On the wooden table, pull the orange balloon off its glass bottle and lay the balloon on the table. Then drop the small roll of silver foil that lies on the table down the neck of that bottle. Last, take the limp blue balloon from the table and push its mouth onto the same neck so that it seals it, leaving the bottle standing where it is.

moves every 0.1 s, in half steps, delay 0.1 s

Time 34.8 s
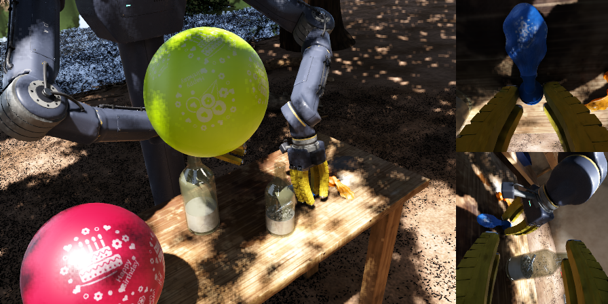C529 R500613451594527479510420441082e401555403 L545649440512597477581504559028e561555529

hold
hold
L500488500
L498468502500498500500
L498442502506494506500
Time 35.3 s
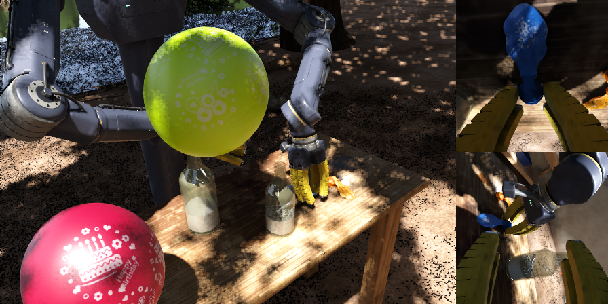C529 R500614451594527479510420441082e401555403 L545647440512596477580504559027e561554529

L498424498513486513500
L496410492521478523500
L489404487529472531500e508448460
L481400483530470539500
L471400479530470543500
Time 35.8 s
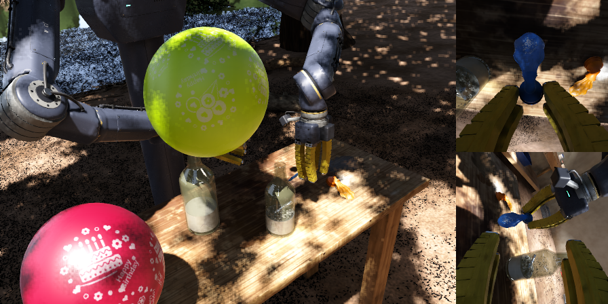C529 R500614451594527479510420441082e401555403 L544626439498600492568507573027e566543524

L467400474528472543500
L464400466526472545500
L464404458524468545500
L464414450522466543500
L467432444520462539500
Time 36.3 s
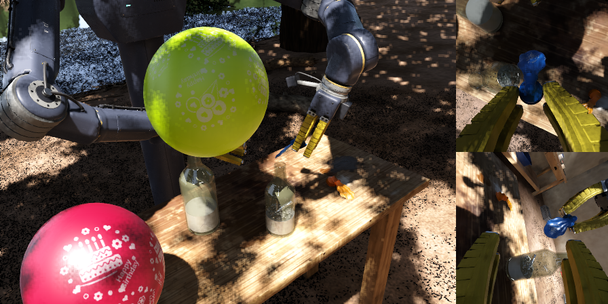C529 R500614451594527479510420441082e401555403 L535602431460591508542510590027e563532512

L465450442520460537500
L456482448520460537500
L448510456520464533500
L455534472513476523500
L471542489
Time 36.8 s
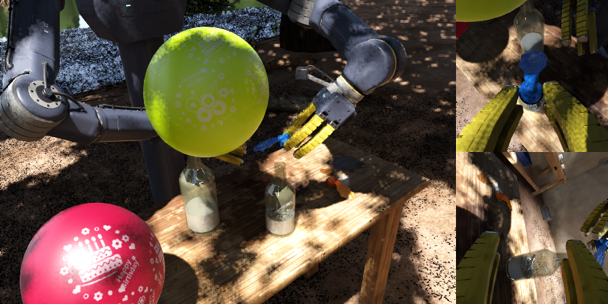C529 R500614451594527479510420441082e401555403 L525595418432573506509501600027e551534499

L488530499500498502500
hold
hold
hold
L500508500500498496500
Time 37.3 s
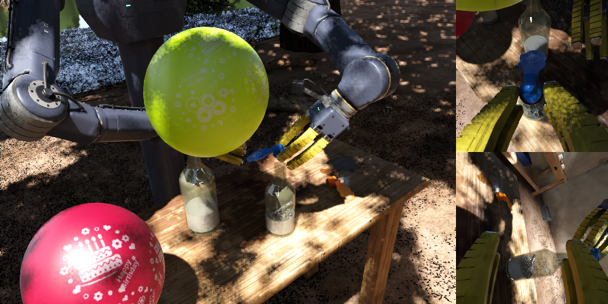C529 R500614451594527479510420441082e401555403 L522600418430571505507500600027e548538497

L500516500502498494500
L500524500502498494500
L500526498502498494500
L500524500500498494500
L500520500
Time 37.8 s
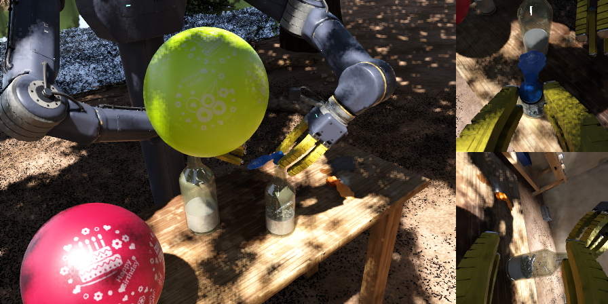C529 R500614451594527479510420441082e401555403 L522605417433574505506498600027e547539497

L500516500
L498514500
L498512500
L500512500
L500512500
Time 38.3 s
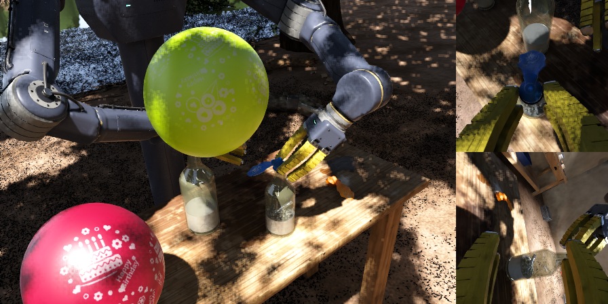C529 R500614451594527479510420441082e401555403 L522609417434575505505499600027e545541496

L500512500
L502514500
L502516500
hold
hold
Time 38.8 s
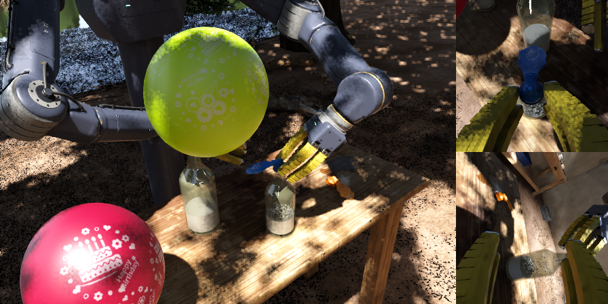C529 R500613452594527479510420441082e401555403 L522609417433574504505499600027e544541495

L502512502
L502510502
L500506500
L500502500
L500498500
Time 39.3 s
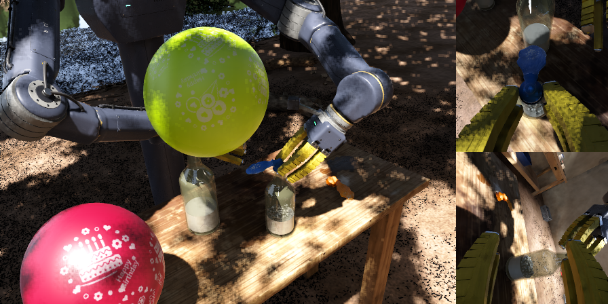C529 R500613451594527479510420441082e401555403 L522609417433574504505499600027e544541496

hold
L500496500
hold
hold
hold
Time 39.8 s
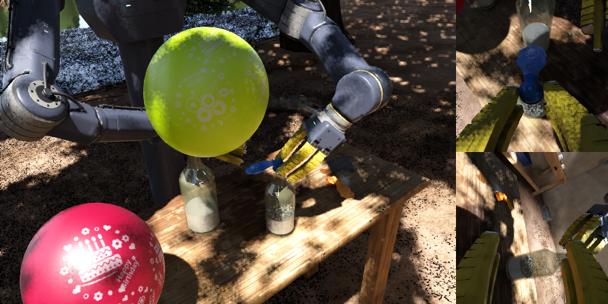C529 R500614451594527479510420441082e401555403 L522609417434575504505499600027e545541496

L500500500
hold
hold
hold
L500500500500500500532
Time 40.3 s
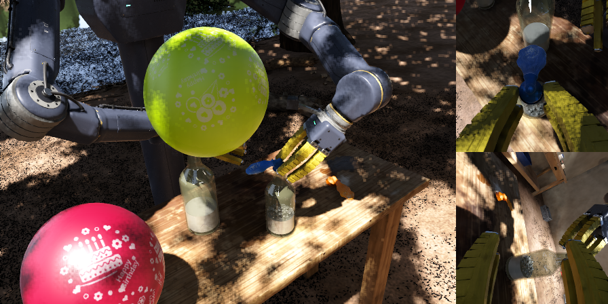C529 R500614451594527479510420441082e401555403 L522609417434575504505499600027e545541496

hold
hold
hold
hold
hold
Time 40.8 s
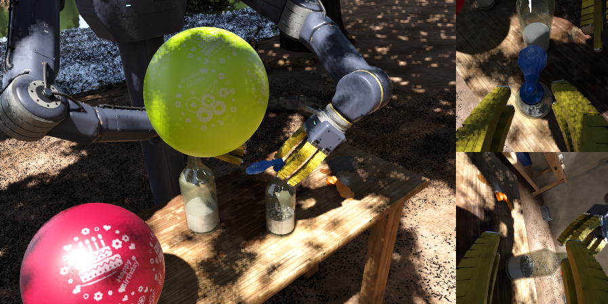C529 R500614451594527479510420441082e401555403 L522609417434575504505499600059e545541496

hold
hold
hold
hold
L500498500
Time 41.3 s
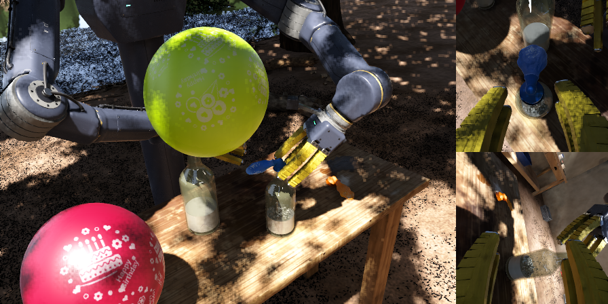C529 R500614451594527479510420441082e401555403 L522609417434575504505499600060e545541496

L512484501
L526464497
L546454494496498492500
L559460489491496482500
L571480483486492465500
